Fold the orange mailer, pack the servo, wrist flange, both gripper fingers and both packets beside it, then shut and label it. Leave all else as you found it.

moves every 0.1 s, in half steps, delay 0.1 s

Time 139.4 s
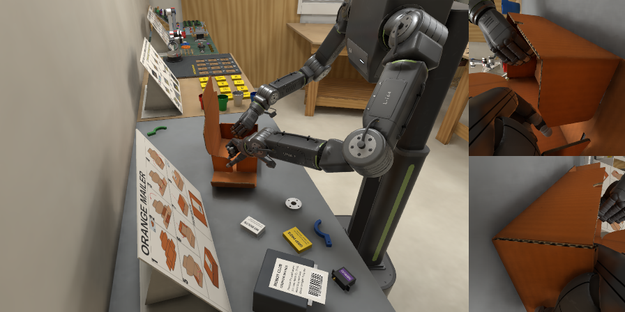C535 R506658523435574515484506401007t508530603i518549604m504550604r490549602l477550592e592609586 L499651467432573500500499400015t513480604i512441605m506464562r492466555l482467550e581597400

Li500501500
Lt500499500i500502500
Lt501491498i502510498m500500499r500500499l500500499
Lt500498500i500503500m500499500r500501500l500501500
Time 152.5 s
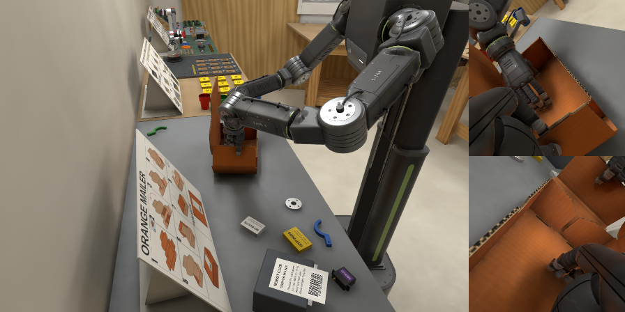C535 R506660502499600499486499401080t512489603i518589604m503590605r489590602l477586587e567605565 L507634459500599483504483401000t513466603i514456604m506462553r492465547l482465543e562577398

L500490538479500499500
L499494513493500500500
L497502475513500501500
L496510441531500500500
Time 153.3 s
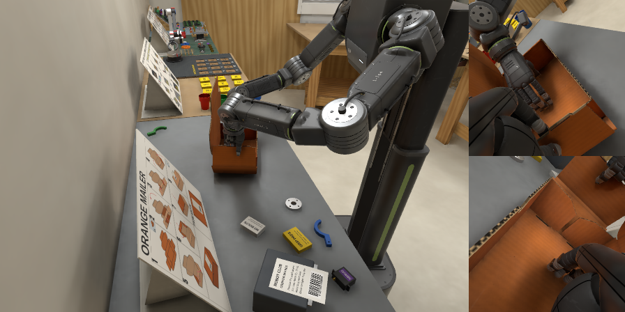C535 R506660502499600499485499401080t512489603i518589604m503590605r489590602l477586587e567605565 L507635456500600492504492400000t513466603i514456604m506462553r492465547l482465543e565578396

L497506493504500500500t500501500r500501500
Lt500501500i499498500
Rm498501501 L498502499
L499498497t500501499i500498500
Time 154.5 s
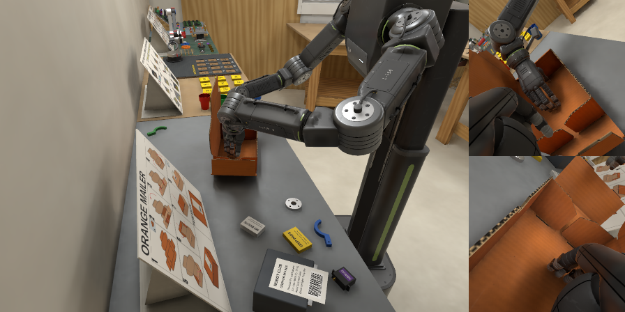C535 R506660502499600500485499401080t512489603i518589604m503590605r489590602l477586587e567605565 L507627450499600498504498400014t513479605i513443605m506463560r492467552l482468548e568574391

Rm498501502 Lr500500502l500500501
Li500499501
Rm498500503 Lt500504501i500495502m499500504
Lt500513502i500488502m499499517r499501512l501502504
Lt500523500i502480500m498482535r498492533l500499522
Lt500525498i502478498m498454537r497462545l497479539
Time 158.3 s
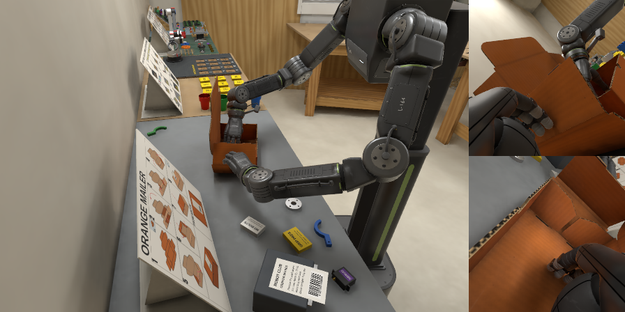C535 R506660502499600499485499401080t512489603i518589604m503590606r489590602l476588586e567605565 L506645451474577558535564431041t513488605i517434605m503433605r490433602l477432592e591600398

L489488552491532530500t500502500i500497501m500498500r500498500l500498500e463500522
L488490554496532530500
L486490550500532531500t500503500i501496500m500498500r500498500l500498500
L484494546500530531500t500503500i501495500m500498500r500497500l500497500
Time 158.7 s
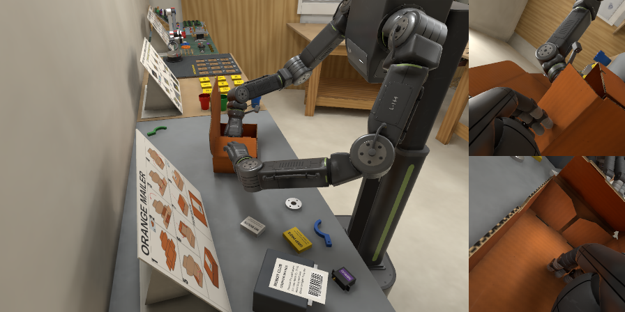C535 R506660502499600500485499401080t512489603i518589604m503590605r489590602l476588586e567605565 L505643460471575559508564423044t513489605i517432606m503432605r490432602l476430592e584600402

L484498542496528530500i501495500m500498500
L484506535485522528500t500502500i500496499m500498500
L486514527475512525500t500501500i500499499m500499500r499500500l501501500
L491520518468502522500i500501500m500501500r500501500
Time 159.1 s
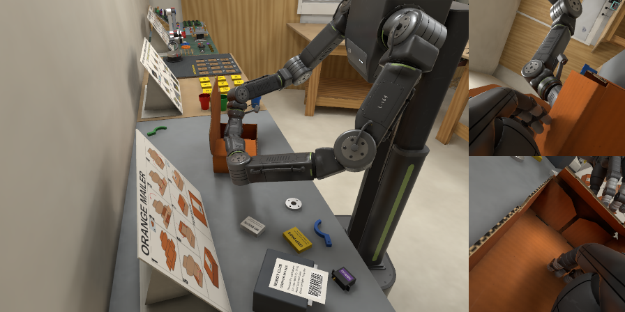C535 R505660502499600500485499401080t512489603i518589604m504590605r489590602l476588586e567605565 L502642468468571563483561422051t512492605i518427606m503430605r490429602l476427592e577601409

Rm498500503 L497522512464492518500t500494500r500504500l500504500
L500524507463486515500t501491499i499504500m500502500r500504500
L501524505464480513500
L505526503466478514500t501494499i500506500m500503500r500503500l500502500e517486468
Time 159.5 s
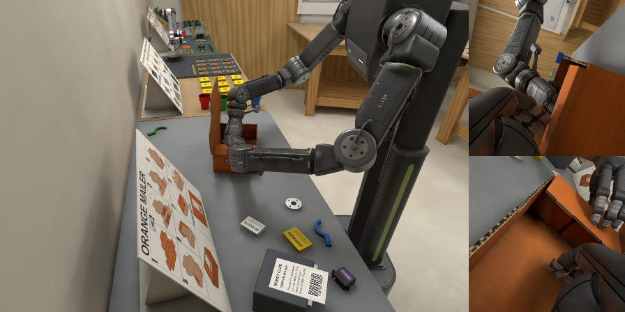C535 R506660502499600499485499401080t512489603i518589604m503590605r489590602l476588586e567605565 L501646470458578546478540411047t512489605i518426605m503431605r490432602l477431592e578600407

L505528503466478517500t501495500i500507500m500503500r500503500l500503500
L506530501467478520500t500496500i500507500m500503500r500504500l500504500
L504532500469478521500t500495500m500503500
L504532500470478522500t500495500i500504500m500504500r500503500l500503500
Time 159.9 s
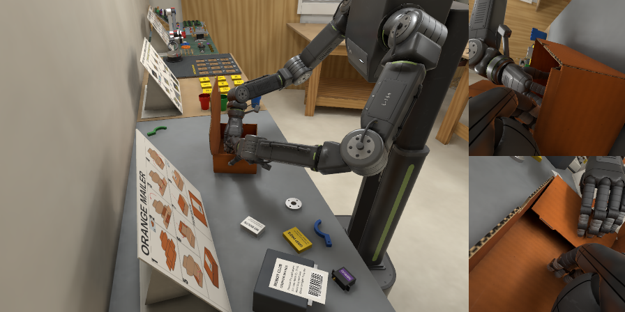C535 R506660502499600499485499401080t512489603i518589604m503590605r489590602l476588586e567605565 L501650470445581521488518402037t513483604i517432605m503434605r489436602l477434592e581598401

L504530500472478523500t500495500i501504500r500503500l500503500
L501522498477482519500t501493499i501505500m500504500r500503500l500503500
L497512493483484513500t501492498i500506499m500504499r500503500l500503500
L495506490489488507500t501491498i500506499m500504499r500503500l500503500
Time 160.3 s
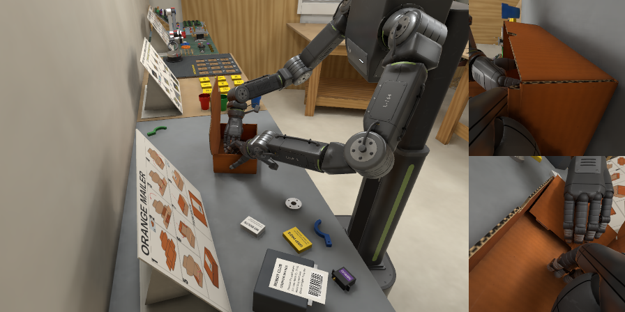C535 R506660502499600499485499401080t512489603i518589604m503590606r489590602l476588586e567605565 L502655469433575500500500400030t512479604i518436605m503438605r490439602l477438592e584600402

Rm499500501 L495506490490490505500t501491498i500507499m500504499r500503500l500503500
L494506491492492505500t501492498i500508499
Lt501493498i499509499m500505499
Rm499499502 Lt501493498i499510498r500501500
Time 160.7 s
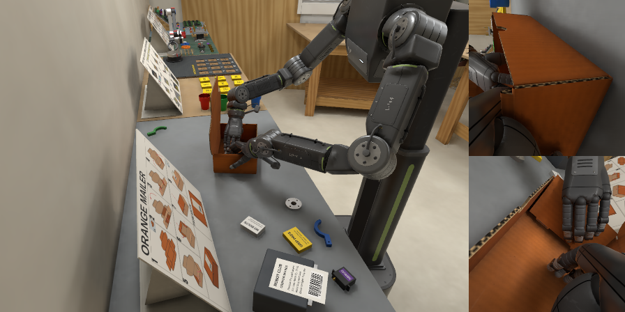C535 R506660502499600499485499401080t512489603i518589604m503590605r489590602l476588586e567605565 L502655468431572492506494400022t512474603i518437605m503440605r490443602l476441592e587603404

Lt501492498i499510498m500506499
Lt501491498i499511498
hold
Rm499498503 L496504495t502489497i499511498m500506498
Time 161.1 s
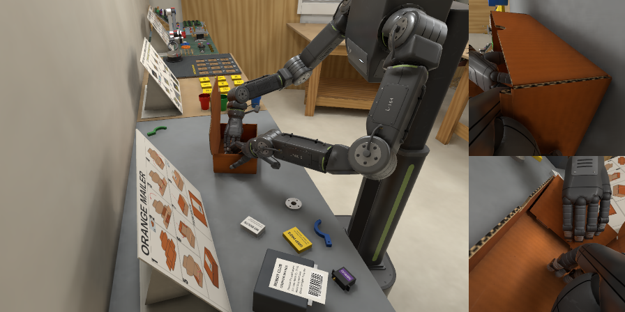C535 R506660502499600500485499401080t512489603i518589604m503591605r489590602l476588586e567605565 L502655468431572491506494400020t512473603i518438605m503441605r490444602l476442592e587603404

hold
L495502497t502488495i499512497m500507497
Lt502485494i499515496m500510497r500501500l500502500
Lt502484494i499516496r500503500l500503500
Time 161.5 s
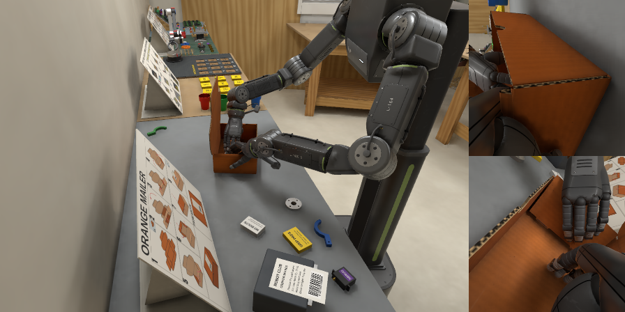C535 R506660502499600499485499401080t512489603i518589604m503590605r489590602l476588586e567605565 L502655468431572491506494400019t512472603i518439605m503441605r490444602l476442592e588603404

Lt502483494
Lt503482493i500516496m501510497
Lt503481493r500504499
Lt503480492r500505498
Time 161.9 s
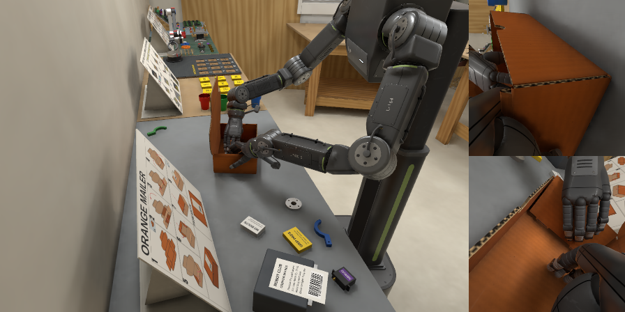C535 R506660502499600499485499401080t512489603i518589604m503590605r489590602l476588586e567605565 L502655468431572491506494400017t512471603i518441605m503443605r489445602l476444592e588603404

Lt503479491i499516495m500510496
hold
Lt503478490i498517495m500511496
Rm499498502 Lt503477489i498518494
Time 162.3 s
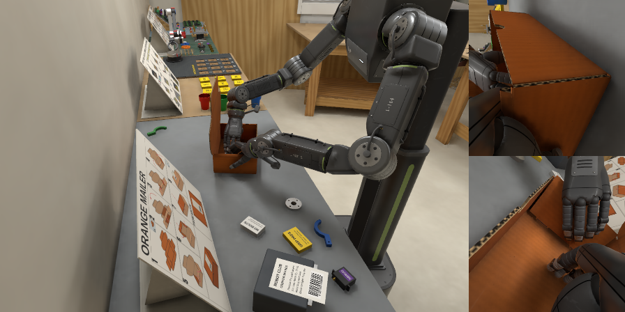C535 R506660502499600499485499401080t512489603i518589604m503590605r489590602l476588586e567605565 L502655468431572491507493400015t513471603i519442605m504443605r489446602l476444592e588604404

L497500498
hold
hold
hold
Rm499498503 L497504498
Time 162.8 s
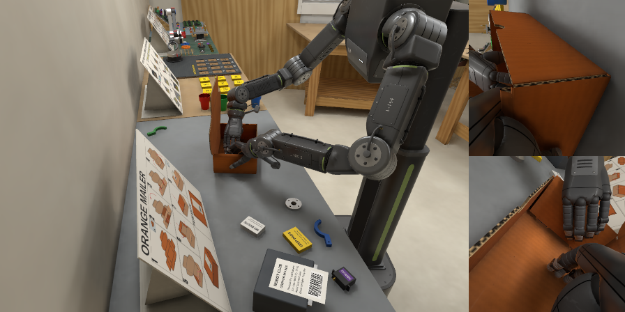C535 R506660502499600499485499401080t512489603i518589604m503590605r489590602l476588586e567605565 L502655468431572491507493400014t512470603i517442605m504444605r489447602l476444592e588604404

L496508500
L497512501497498501500
L497514501
L496518502498496499500
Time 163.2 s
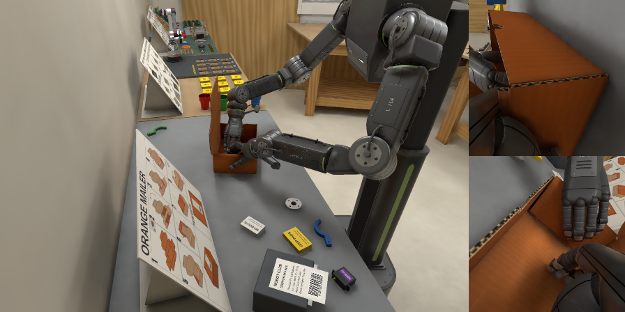C535 R506660502499600500485499401080t512489603i518589604m503590605r489590602l476588586e567605565 L502656467431571490507493400013t511470602i517444604m503445605r489447602l476444592e588604405

L496520502500498500500
Rm500498502 L498514503507506500500t505479491i500514496m500509496r501504499
L498510503516516500500t506476488i500513496m500506498r501503499
L497506501522522499500
